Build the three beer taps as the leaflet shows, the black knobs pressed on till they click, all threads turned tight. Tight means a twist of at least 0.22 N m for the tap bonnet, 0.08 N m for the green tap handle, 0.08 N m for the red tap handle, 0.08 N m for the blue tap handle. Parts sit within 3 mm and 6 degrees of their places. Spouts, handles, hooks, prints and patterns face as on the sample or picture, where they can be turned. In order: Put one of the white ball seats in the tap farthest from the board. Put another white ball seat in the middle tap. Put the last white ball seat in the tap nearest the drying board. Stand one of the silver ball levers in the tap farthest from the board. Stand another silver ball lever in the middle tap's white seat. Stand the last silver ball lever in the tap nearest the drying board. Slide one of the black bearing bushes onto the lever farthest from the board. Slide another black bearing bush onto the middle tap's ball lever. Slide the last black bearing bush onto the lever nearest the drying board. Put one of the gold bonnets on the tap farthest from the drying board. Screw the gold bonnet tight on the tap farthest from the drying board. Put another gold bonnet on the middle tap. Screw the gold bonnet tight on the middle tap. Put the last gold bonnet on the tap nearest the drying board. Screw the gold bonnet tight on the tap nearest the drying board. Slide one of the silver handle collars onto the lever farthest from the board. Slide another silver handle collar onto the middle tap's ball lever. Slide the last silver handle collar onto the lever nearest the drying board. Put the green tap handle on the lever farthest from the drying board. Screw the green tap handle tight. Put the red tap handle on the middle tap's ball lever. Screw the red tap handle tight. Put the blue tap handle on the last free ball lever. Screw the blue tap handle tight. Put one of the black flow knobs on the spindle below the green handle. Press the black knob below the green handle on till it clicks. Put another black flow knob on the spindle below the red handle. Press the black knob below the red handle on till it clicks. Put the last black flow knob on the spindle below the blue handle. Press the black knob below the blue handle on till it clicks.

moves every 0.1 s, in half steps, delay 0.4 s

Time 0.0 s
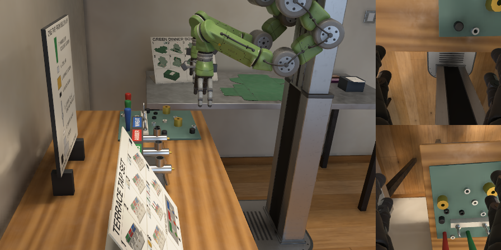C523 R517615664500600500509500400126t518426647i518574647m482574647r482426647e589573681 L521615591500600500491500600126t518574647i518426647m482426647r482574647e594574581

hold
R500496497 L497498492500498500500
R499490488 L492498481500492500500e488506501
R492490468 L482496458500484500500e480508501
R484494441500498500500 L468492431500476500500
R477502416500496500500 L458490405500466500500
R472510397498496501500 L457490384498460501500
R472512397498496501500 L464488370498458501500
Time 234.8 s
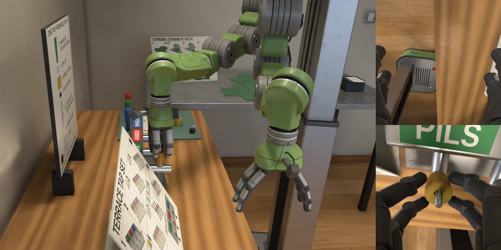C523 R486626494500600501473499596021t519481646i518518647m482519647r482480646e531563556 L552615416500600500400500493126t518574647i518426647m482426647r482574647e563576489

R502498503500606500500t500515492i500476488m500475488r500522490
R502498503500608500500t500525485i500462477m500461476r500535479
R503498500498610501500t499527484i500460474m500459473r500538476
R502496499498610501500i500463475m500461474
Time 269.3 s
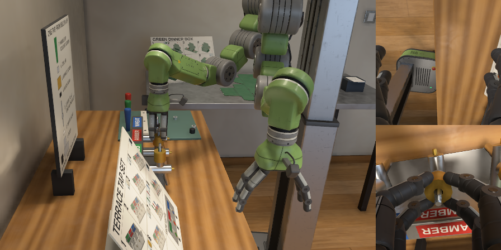C523 R483625521501600500479500402011t519487646i518514645m482514646r482486646e534584574 L552615416500600500400500493126t518574647i518426647m482426647r482574647e563576489

R501498502500598500500
R501498502500562500500t498516492i501480491m501481491r501520491
hold
hold
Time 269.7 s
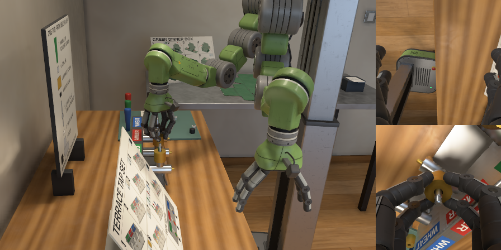C523 R483625521500600500411500455010t519487646i518514645m482514646r482486646e534586574 L552615416500600500400500493126t518574647i518426647m482426647r482574647e563576489

Ri501480491m501481491r501519491
Rt499512495i501485494m501485494r501515494
Rt500504498i500495498m500495498r500505498
Rt500499500i500501500m500501500r500499500
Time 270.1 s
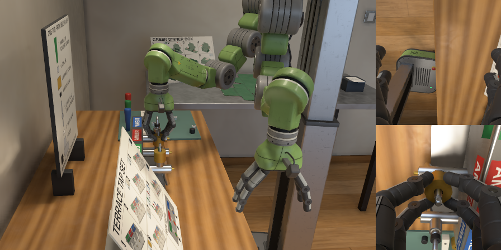C523 R483625521500600500402500481011t519487646i518514645m482514646r482486646e534586574 L552615416500600500400500493126t518574647i518426647m482426647r482574647e563576489

R501496502t500499500i500501500m500501500r500499500
R501492502500498500500t500499500i500502500m500502500r500499500
R503490500t499498500i500502500m500502500r500498500
R504490502498490501500t499494500i500505500m500505500r500495500
R504494502500454500500t499493500i500506500m500506500r500495500
R502498503500416500500t499494500i500504501r500495500
R502500503500400500500t500498500m500502500r500498500
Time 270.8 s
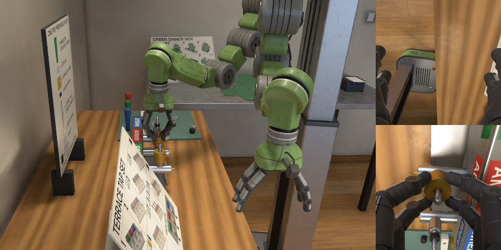C523 R483624521500600500402500479018t519483647i518517646m482518646r482482647e534586574 L552615416500600500400500493126t518574647i518426647m482426647r482574647e563576489

R502500503500396500500
R501498502500396500500t500501500r500501500
R501500502500396500500
R501500502500396500500
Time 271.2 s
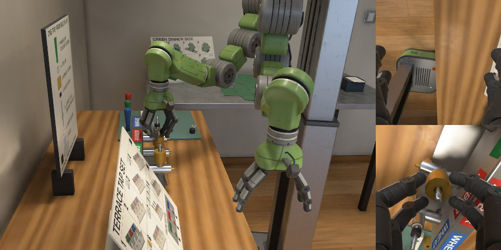C523 R483624521500600500426500433029t518477647i518522647m482523646r482477647e534585574 L552615416500600500400500493126t518574647i518426647m482426647r482574647e563576489

R502498503500396500500
R502498503500396500500
R503498500500396500500
R503500500500396500500
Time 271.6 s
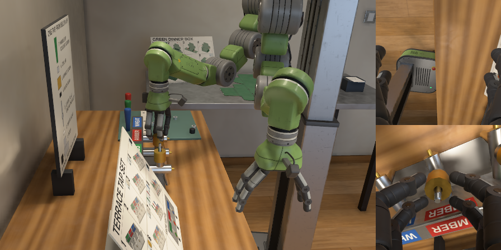C523 R483624521500600500496500400028t518478647i518522647m482522646r482478647e534583574 L552615416500600500400500493126t518574647i518426647m482426647r482574647e563576489

R504500502500396500500
R502498503500396500500
R502498503500396500500
R501498502498396501500
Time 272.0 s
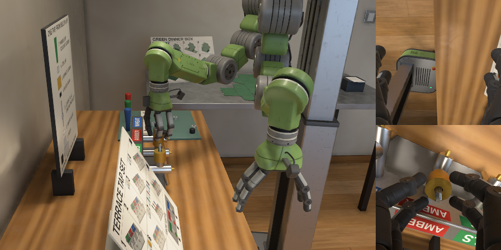C523 R483624521500600500568500427028t518478647i518522647m482522646r482478647e535581575 L552615416500600500400500493126t518574647i518426647m482426647r482574647e563576489

R501500502500396500500
R501500502500396500500
R501498502500396500500
R502498503500396500500
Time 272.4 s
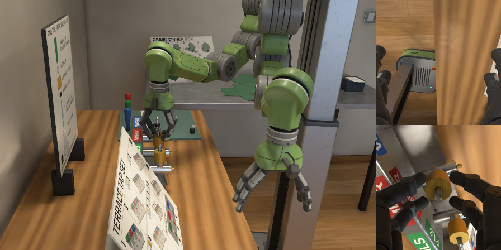C523 R483624521500600500600500507028t518478647i518522647m482522646r482478647e535579575 L552615416500600500400500493126t518574647i518426647m482426647r482574647e563576489

R502500503500396500500
R504504502499396498500
R504508502499402498500
R501506502498440501500
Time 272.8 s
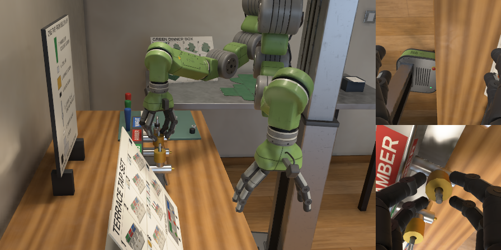C523 R483625521500600501572500570028t518478647i518522647m482522646r482478647e536576575 L552615416500600500400500493126t518574647i518426647m482426647r482574647e563576489

R501502502498480501500
hold
hold
Rt500503500i500496500m500497500r500503500
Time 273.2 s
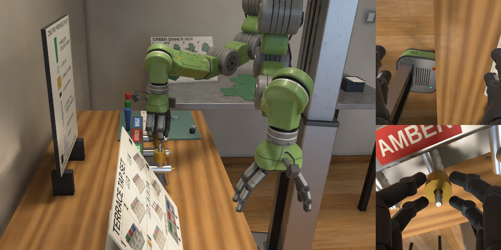C523 R483626521500600500515500599028t518478647i518522647m482522646r482478647e536574576 L552615416500600500400500493126t518574647i518426647m482426647r482574647e563576489

Rt500505500i500494500m500495500r500505500
R501498502500502500500t500505500
R501498502500510500500t500505500i500494500m500495500r500505500
R502498503500546500500t500505500i500499499m500495500r500505500
R502498503501584502500t500501500i500497499m500498500r500502500
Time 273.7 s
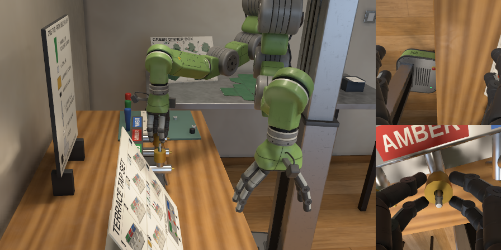C523 R483626521500600500514500599021t518481647i518518647m482519647r482481647e536574576 L552615416500600500400500493126t518574647i518426647m482426647r482574647e563576489

R501498502501602502500t500511495i500482492m500484493r500516493
R501498502500604500500t500522488i500467482m500469483r500530483
R501498502500606500500t500529483i500459474m500461475r500538475e499500498 Le499502498
R501496502500606500500i500462475
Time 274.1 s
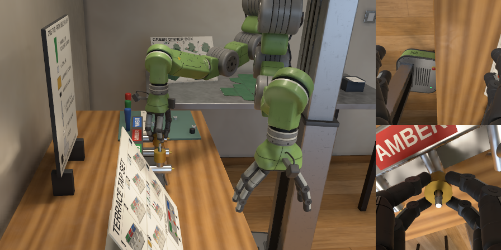C523 R483626521500600500546500589016t518484647i518517647m482517647r482484647e536576576 L552615416500600500400500493126t518574647i518426647m482426647r482574647e563576489

R501496502498606501500t499525486
R501496502501606502500t497519488i500463475m500464477
R501496502501604502500t497517490i500463476
R501496502500604500500
